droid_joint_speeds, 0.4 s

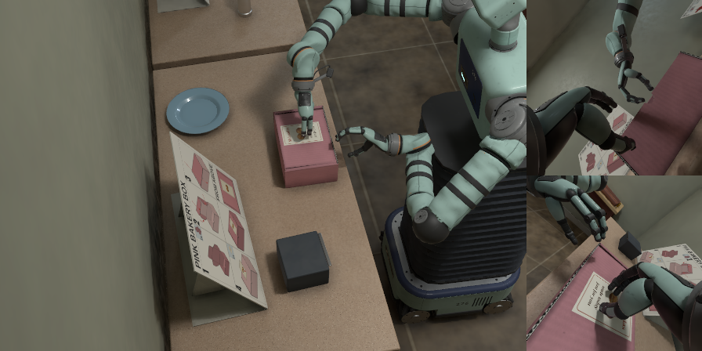R joints 82 44 -67 84 -93 64 130, 540 -27 99, 1 4 -100, 15 99 4, 24, tips 13 21 104, 17 58 105, 3 58 105. L joints 55 39 -87 128 -13 -116 121, 443 51 94, 88 -1 -47, -46 22 -86, 60, tips 13 -3 104, 18 -75 105, 3 -76 106. Torso joints 241. Base. Camera 715 1206 1496, -2 -61 -79, -99 10 -6

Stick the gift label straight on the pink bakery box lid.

[-0.09, 0.06, -0.03, 0.22, -0.10, -0.12, 0.18, 0.70, 0.000, 0.000, 0.000, 0.000, 0.000, 0.000, 0.000, 0.000, 0.000, 0.00, 0.37, 0.05, 0.21, -0.07, -0.01, 0.07, 0.25, 0.000, 0.000, 0.000, 0.000, 0.000, 0.000, 0.000, 0.000, 0.000, 0.002, 0.000, 0.000, 0.000]
